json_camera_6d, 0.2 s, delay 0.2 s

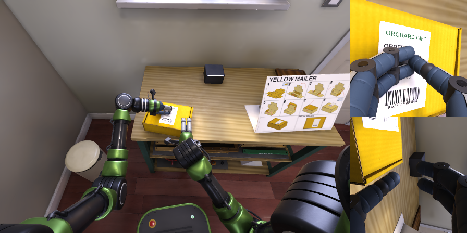R 47 35 723, 4 -60 80, 1 -80 -60, 20, tips 0 -19 146, 12 17 146, -12 18 147. L -38 -29 836, 54 14 83, 84 -10 -53, 0, tips 0 8 145, 12 -2 146, -12 1 144. Base. Head -8 55. Camera 764, 0 -57 -82
{"right": {"position": [0.047, 0.035, 0.723], "rotation": [-0.999, -0.028, 0.024, 0.008, -0.797, -0.603], "gripper": 0.020, "thumb": [0.000, -0.019, 0.146], "index": [0.012, 0.017, 0.146], "middle": [-0.012, 0.018, 0.147]}, "left": {"position": [-0.038, -0.029, 0.836], "rotation": [-0.011, -0.984, 0.175, 0.843, -0.103, -0.528], "gripper": 0.000, "thumb": [0.000, 0.008, 0.145], "index": [0.012, -0.002, 0.146], "middle": [-0.012, 0.001, 0.144]}, "base": [0.000, 0.000, 0.000], "head": [-0.138, 0.960]}

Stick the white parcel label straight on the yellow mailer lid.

{"right": {"position": [0.048, 0.035, 0.723], "rotation": [-0.999, -0.028, 0.024, 0.008, -0.798, -0.603], "gripper": 0.020, "thumb": [0.000, -0.019, 0.145], "index": [0.012, 0.018, 0.146], "middle": [-0.012, 0.018, 0.147]}, "left": {"position": [-0.043, -0.011, 0.811], "rotation": [-0.009, -0.984, 0.178, 0.844, -0.104, -0.527], "gripper": 0.000, "thumb": [0.000, 0.007, 0.144], "index": [0.012, -0.001, 0.145], "middle": [-0.012, -0.001, 0.146]}, "base": [0.000, 0.000, 0.000], "head": [-0.139, 0.960]}
